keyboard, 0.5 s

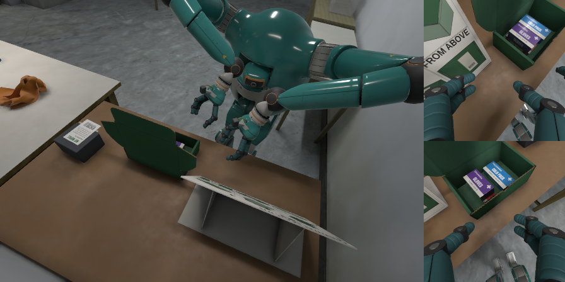R 7 570 568, -47 83 -30, -53 1 85, 68, tips 0 -43 145, 12 42 146, -12 43 147. L 110 557 411, -49 85 -18, -33 1 94, 66, tips 0 42 146, 12 -41 147, -12 -41 147. Base. Camera 702, 7 78 62, 100 -9 0

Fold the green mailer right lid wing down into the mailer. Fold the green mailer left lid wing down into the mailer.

R> a46 f1 s52 k11 q17 l1 x24 thumb 0 5 0 index 0 -6 0 middle 0 -7 0 L> a11 r19 s7 k4 e1 l4 x28 thumb 0 -5 0 index 0 3 0 middle 0 3 0
